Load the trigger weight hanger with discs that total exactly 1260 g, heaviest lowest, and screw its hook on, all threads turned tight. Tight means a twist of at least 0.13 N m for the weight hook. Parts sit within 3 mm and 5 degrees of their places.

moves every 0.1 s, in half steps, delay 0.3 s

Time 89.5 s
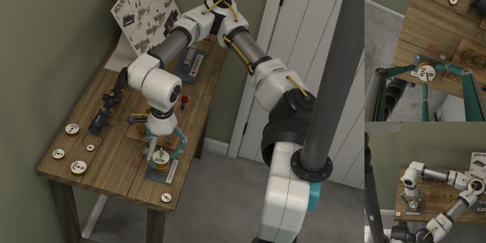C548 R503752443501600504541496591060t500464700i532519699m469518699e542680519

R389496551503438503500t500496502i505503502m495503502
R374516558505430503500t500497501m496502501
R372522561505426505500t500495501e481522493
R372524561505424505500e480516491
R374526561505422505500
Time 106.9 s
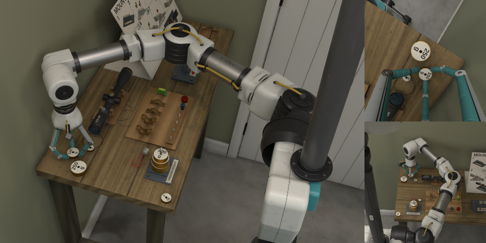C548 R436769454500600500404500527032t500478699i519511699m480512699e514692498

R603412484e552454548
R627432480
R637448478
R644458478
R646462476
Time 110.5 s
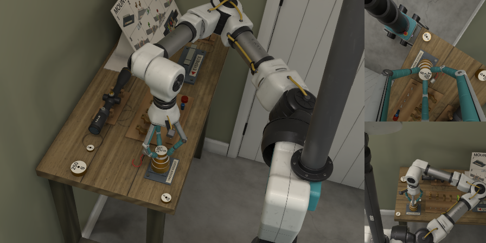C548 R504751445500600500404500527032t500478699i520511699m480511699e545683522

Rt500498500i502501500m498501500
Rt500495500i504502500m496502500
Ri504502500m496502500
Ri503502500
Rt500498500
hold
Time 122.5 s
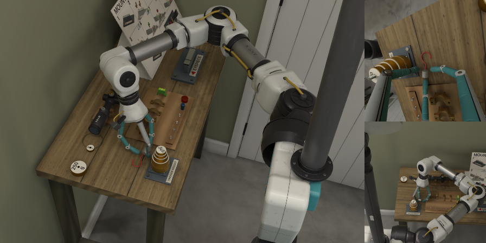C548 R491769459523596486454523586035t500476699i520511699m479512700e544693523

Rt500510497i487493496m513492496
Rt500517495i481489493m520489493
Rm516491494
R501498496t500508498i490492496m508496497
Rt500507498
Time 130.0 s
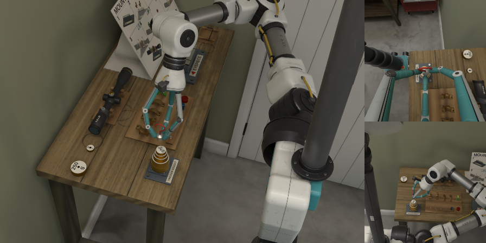C548 R504735446487589456431524568016t500486698i515508699m490506698e581684532

Rm503499499
hold
hold
hold
R500504498500500498500
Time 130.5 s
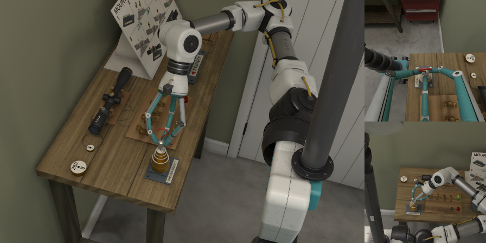C548 R504740445485586451430526566016t500485698i514508699m489506699e586688533

R502510500503500495500
R502516500504500493500
R502518500
R500518498
R500516498
hold
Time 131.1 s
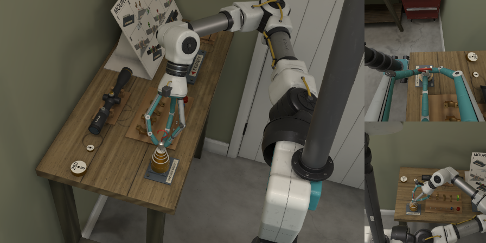C548 R505742446488587452430527566016t500485698i514508699m489506699e584688533

hold
hold
hold
Rt500505499i492493497m502500500
Rt500502500i497498499m501500500
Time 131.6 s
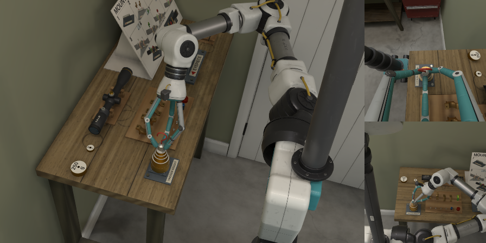C548 R504745446488587452430527567016t500485698i514508699m489506699e584688533

Rt500499500i501500500m499500500
Ri501500500m499501500
Rt500498500i502500500m498501500
Rt500498500i502501500m498502500
Rt500497500i503501500m497502500
Ri502501500
Rt500498500m496503500
Rm496502500
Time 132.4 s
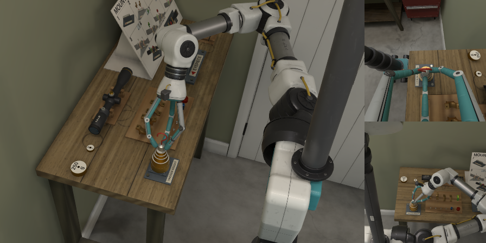C548 R504745446488587452430527567023t500482699i517510699m487507699e584688533

Rt500498500m497502500
hold
R501498496502500499500
R501498494509500498500t500500501i501501500
R500496492517500496500
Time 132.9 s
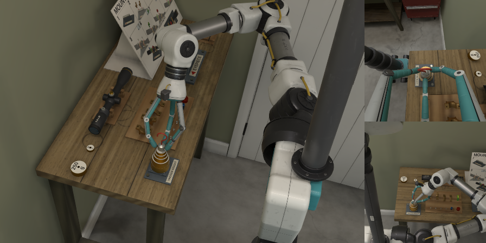C548 R504745446488587452430527567030t500478699i518510699m482511699e584688533

R499496487529498493500
R498494485537500491500
R496494483546500491500e402432472
R497494481548500489500
R496494483548500489500
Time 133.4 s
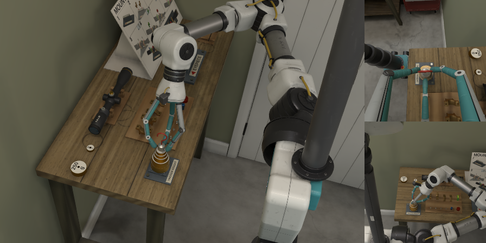C548 R504745446492593463431521569031t500478700i519511699m481511699e575684532

R496496484544500490500
R497496487535500492500
R499498489526494496500t500502500i498499500m501499500
R502498492517458498500t500505499i495497499m504498499
R501498496508418500500t500501500i498499500m501499500e483502492
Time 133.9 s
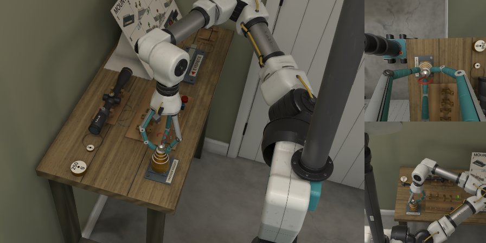C548 R504745445498600493432504573031t500478700i519511699m481511699e554670523

R501498496504384501500
R500498498502370500500e499514504
R502498499500364500500
R502498499500362500500t500503500i498499500m502499501
R503498497500362500500t500506500i496498500m504498500e500524506
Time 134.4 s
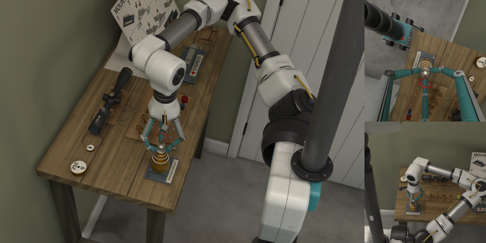C548 R504745445500600500405500530027t500480700i517510699m483509699e549669521

R501498496500368500500m504498500
R501498496502404500500t500504500i496498500m504498500
R501498496502450500500t500504499i496497499m504498499
R500498498502500500500t500508497i492495497m509495497
R501498496500536500500t500508497i491494496m510495496e508494502
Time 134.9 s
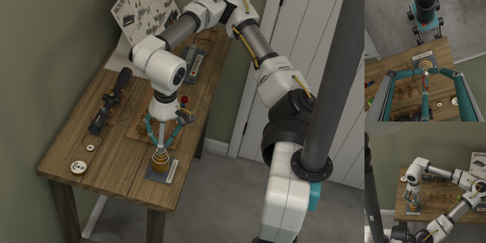C548 R504745445500600500417500445018t500485700i513508699m486508700e548673521

R501498496500578500500t500509497i490494496m511495496
R501496496500610500500
R501498496500632500500t500508498i490496497m509494497e510486500
R500498498500642500500m508493497
R500496498500646500500e514482501
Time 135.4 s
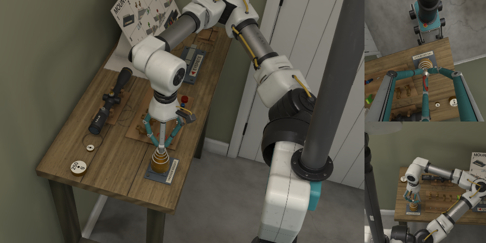C548 R504745445500600500405500468015t500487699i513506699m488508699e548672521

R500496498500648500500
R500498498500648502500e516478500
R500498498500648502500i489497497m508492497
R500498498500648502500
R500498498500648500500e515478499
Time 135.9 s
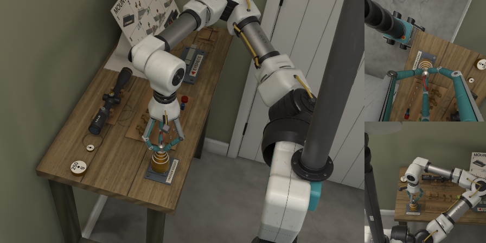C548 R504745445500600500420500560015t500487699i513506699m488508699e549668520

R500498498500648500500
R502498499500648500500
R503498497500648500500e511480497
R502498499500648500500
R502498499500648500500e512474493
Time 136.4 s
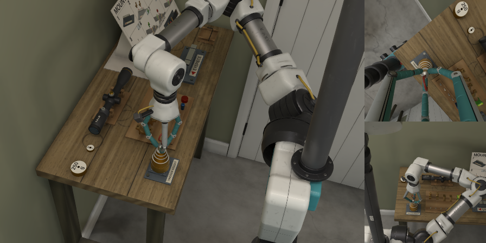C548 R504745444500600500508500600015t500486700i512507699m488507699e551663519

R502498499500648500500
R503498497500648500500
R503498497500648500500e510476492
R503498497500648500500
R503498497500648500500e513472491
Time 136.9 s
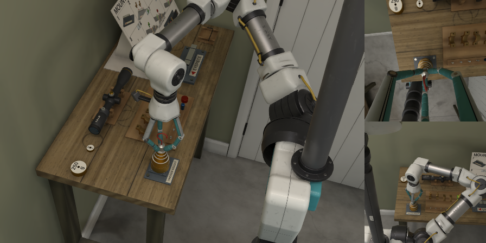C548 R504745445500600500589500546015t500486700i512507699m488506699e552658518

R503498497500648500500
R503498497500648500500e511472488
R501498496500648500500e508482494
R501498496500648500500t500510497i488496496m511493496e505492497
R501498496500648500500t500509497i490497496m510494496
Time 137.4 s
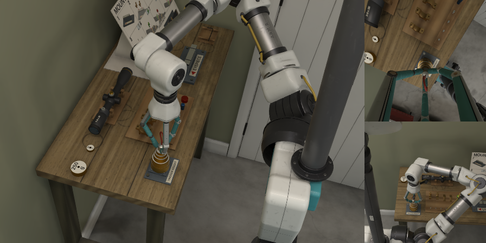C548 R504745445500600500587500450015t500486700i512507699m488506699e554652515

R500498498500648500500t500508497m509494496
R501498496500648500500t500509497i489496496m510494496e511472488
R501498496500640500500t500507498i490497497m509494497
R501496496500602500500i490496497
R501498496500560500500t500508498
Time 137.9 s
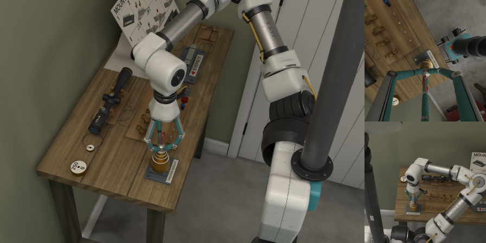C548 R504745445500600500504500400015t500487699i512507699m488507699e554649513

hold
hold
hold
hold
R500498498500498500500t500506498i492497497m507495497
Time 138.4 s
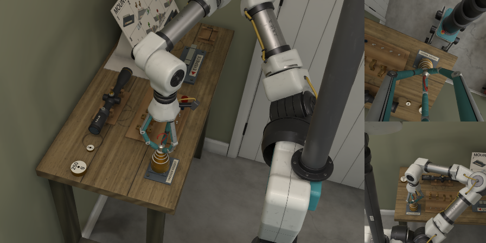C548 R504745445500600500460500408015t500486700i512507699m488507699e555645511

R501498496500494500500t500502499i497499499m502498499
R501498496500482500500t500499500i501500500m499500500
R501498496500464500500t500499500i501501500m499501500
R500498498500428500500t500498500i502501500m499501500
R502498499500396500500t500498500i502502500m498502500e500530518
R502498499500372500500t500496500i504502500m497503500
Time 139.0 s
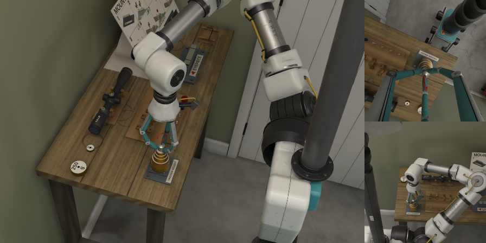C548 R504745444500600500467500406018t500485700i513507699m486507700e555646512

R502498499500360500500m497502500
R501498496500356500500i502501500e495538519
R500498498500354500500
R500498498500354500500
R502498499502354500500e498532516
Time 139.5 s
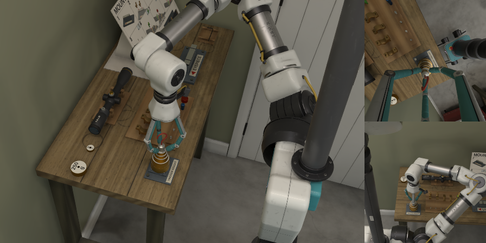C548 R504745445500600500546500411027t500480700i517510699m483510700e554652515

R500498498502354500500
R501498496500354500500
R501496496500354500500e499530514
R500498498500354500500
R502498499500354500500e501526513
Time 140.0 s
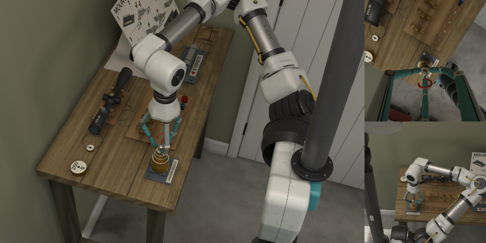C548 R504745445500600500600500490027t500480700i517510699m483510700e552658517

R503498497500354500500
R501498496500356500500
R501498496500356500500e501526513
R500498498500354500500
R501498496500354500500
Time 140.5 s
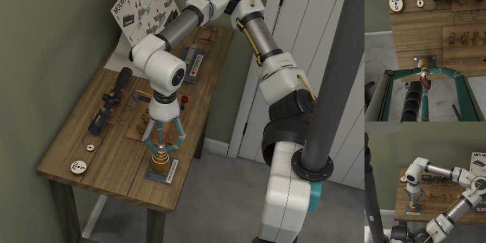C548 R504745445500600500563500578027t500480700i517510699m483510700e550663519

R502498499500354500500e502524509
R500498498500354500500
R500498498500354500500
R501498496500354500500e501524511
R503498497500354500500
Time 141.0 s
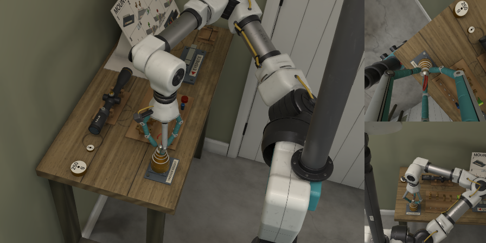C548 R504745445500600500469500595027t500480700i517510699m483510700e549667520

R501498496500354500500
R503498497500354500500e499522504
R500498498502354500500t500504500i498499500m503499500
R500498498500354500500t500506500i496498500m505498500
R501498496500362500500t500506500m505497500e502516507
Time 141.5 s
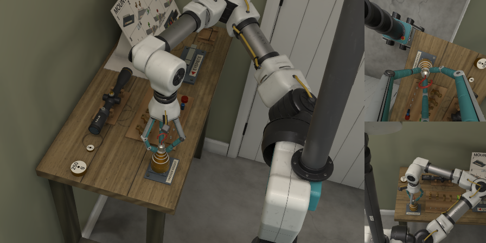C548 R504745445500600500403500526027t500480700i517510699m483510700e548672521

R500498498500400500500i496498500m504498500
R500498498502446500500t500504499i497498499m504498499
R501498496502498500500t500508497i492495497m509496496
R501498496500536500500m509496496
R501498496500578500500t500509497i491494496m510496496
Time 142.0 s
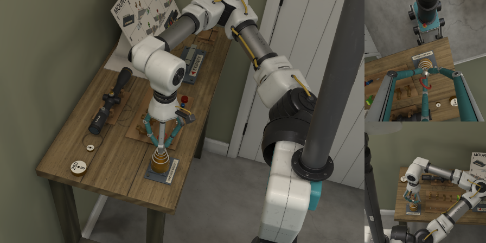C548 R504745445500600500414500449017t500486700i513508700m487507700e548674521

R503496497500610500500e512488503
R501496496500632500500t500510497i489494496m511495497
R501496496500642500500t500508498i490495497m509495497
R501498496500646502500e514484501
R501498496500648502500t500509497i489494496m510494496
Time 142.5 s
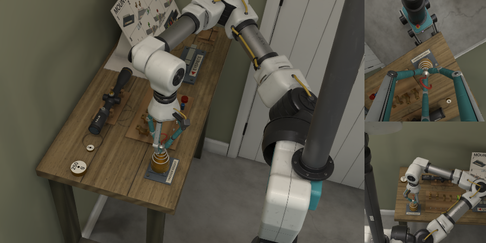C548 R504745445500600500400500496014t500487699i513507699m489507699e548672521

R501498496500648500500t500508497m509495496
R501496496500648500500t500510497i488494496m510494496e512484501
R499498498500648500500t500508498i489495497m509495497
R500496498500648500500e515480499
R500498498500648500500t500508497i490494496
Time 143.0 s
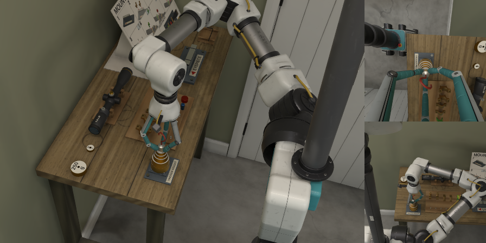C548 R504745445500600500442500582014t500487699i513507699m489507699e549669520

R500498498500648500500i491495496m509496497e513478497
R500498498500648500500t500507497
R500496498502648500500t500509497i489494496m510495496
R500498498502648500500t500511497i486493495m513493495e513478499
R502498499502648500500t500510497i488493496m511494496
